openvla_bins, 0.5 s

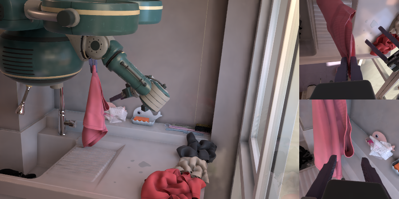R -142 -5 1490, -63 24 74, 72 -17 67, 47. L -246 -130 1490, 13 99 -10, 99 -13 -4, 5. Camera 734, 6 -95 -31

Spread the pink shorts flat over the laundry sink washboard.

97 147 171 146 115 142 108 128 128 128 128 128 128 0
